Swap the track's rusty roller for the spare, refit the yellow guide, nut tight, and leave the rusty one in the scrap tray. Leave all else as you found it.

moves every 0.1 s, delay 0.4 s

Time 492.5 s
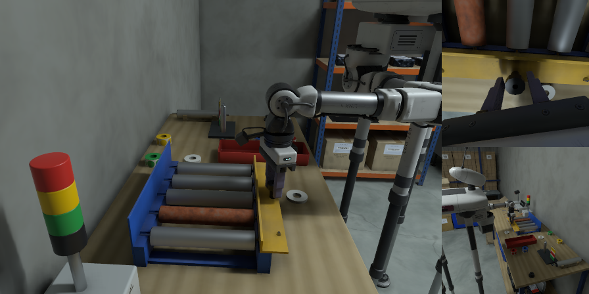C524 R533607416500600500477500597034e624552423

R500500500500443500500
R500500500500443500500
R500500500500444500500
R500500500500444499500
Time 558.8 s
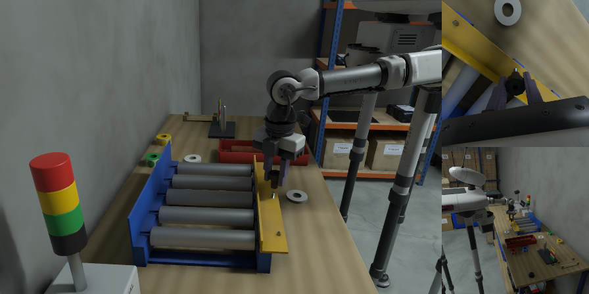C524 R534600417500600501577500436029e623531426

R501503500
R501507500
R500509499
R500509499
R500509500
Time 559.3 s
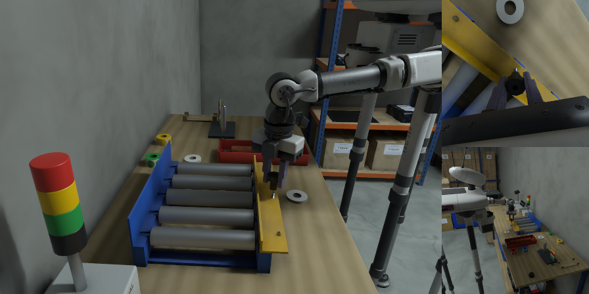C524 R533602416500600501579500439029e623531426

R500509500
hold
hold
hold
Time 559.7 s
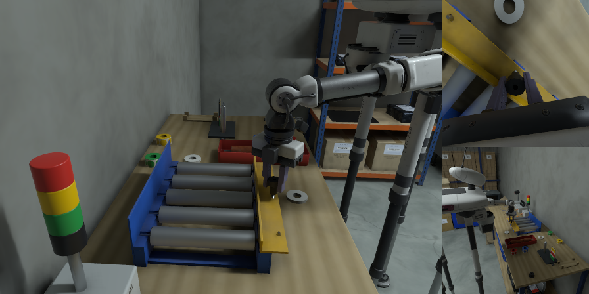C524 R533605416500600501579500439029e623533426

hold
R500501500500521500500
R500501500500542500500
R500501500500551500500
R500501500500551500500
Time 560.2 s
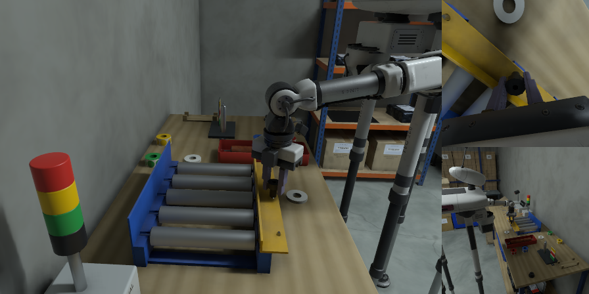C524 R533607416500600501579500439029e622534425

R500501500500551500500
R500502500500552500500
R500502500500552500500
R500502500500552500500
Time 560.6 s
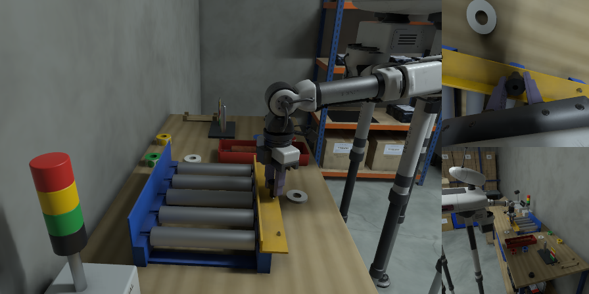C524 R533607416501600500532500405029e623536425

R500502500500552500500
R500502500500552500500
R500502500500552500500
R500502500500552500500
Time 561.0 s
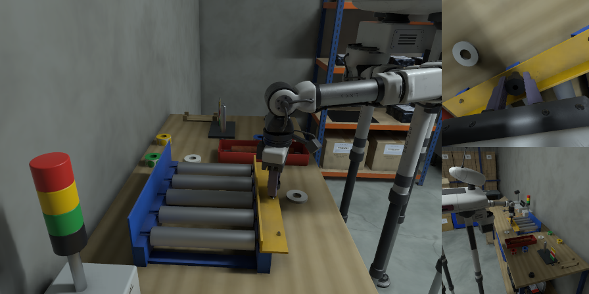C524 R533607416501600500458500409029e623540424

R500502500500552500500
R500502500500552500500
R500502500500552500500
R500502500500552500500
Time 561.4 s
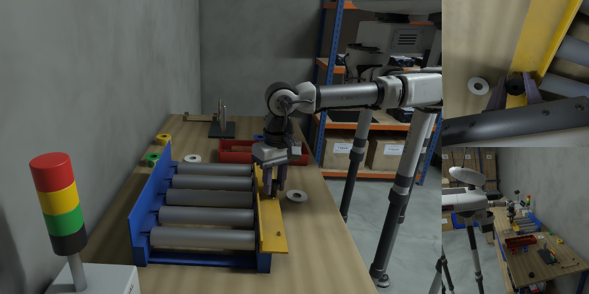C524 R533607416501600499407500463029e623542424

R500502500500552500500
R500502500500551500500
R500502500500551500500
R500502500500549500511
